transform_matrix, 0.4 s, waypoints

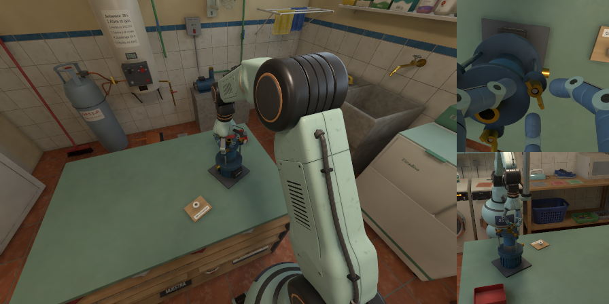R 553 7 1062, 0 0 -100, -2 100 0, 39, tips 0 -28 146, 24 14 146, -24 14 146. Base. Camera 44 182 1573, 66 -25 -71, -35 -94 0
matrix: -1.000 -0.016 -0.001 0.553 -0.016 1.000 0.000 0.007 0.001 0.000 -1.000 1.062; gripper: 0.039; thumb: 0.000 -0.028 0.146; index: 0.024 0.014 0.146; middle: -0.024 0.014 0.146
base: 0.000 0.000 0.000

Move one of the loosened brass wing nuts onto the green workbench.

matrix: -1.000 -0.019 -0.001 0.553 -0.019 1.000 0.000 0.007 0.001 0.000 -1.000 1.047; gripper: 0.040; index: 0.025 0.014 0.146; middle: -0.025 0.014 0.146
